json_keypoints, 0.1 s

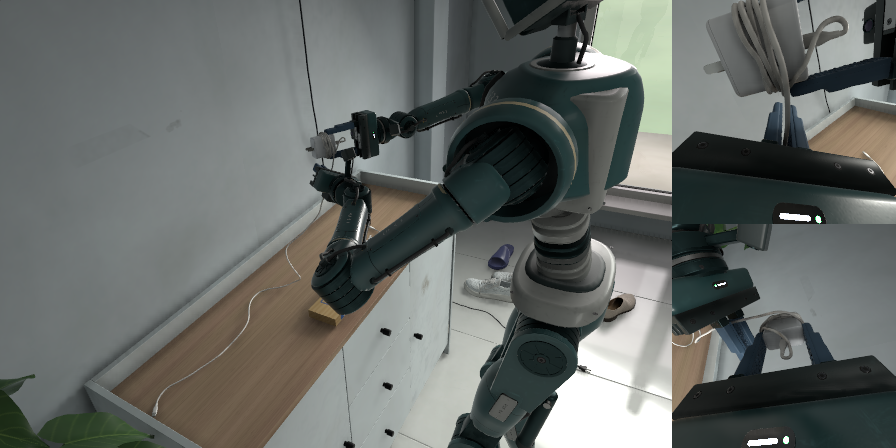R 525 -23 392, 51 86 0, 7 -4 100, 50. L 561 -14 321, 84 -54 1, -47 -74 -47, 7. Base. Camera -104 895 809, 49 -71 -50, -84 -53 -8
{"right": {"points": [464.0, -126.0, 392.3, 522.2, -21.2, 356.9, 527.3, -23.9, 426.8]}, "left": {"points": [460.3, 51.1, 319.7, 554.8, -24.0, 314.8, 567.5, -4.0, 327.4]}, "base": [0.0, 0.0, 0.000]}

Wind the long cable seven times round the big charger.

{"right": {"points": [464.3, -125.5, 391.7, 511.2, -13.8, 366.6, 538.8, -30.2, 417.5]}, "left": {"points": [459.5, 51.0, 320.1, 553.5, -24.8, 314.9, 567.1, -3.5, 327.7]}}
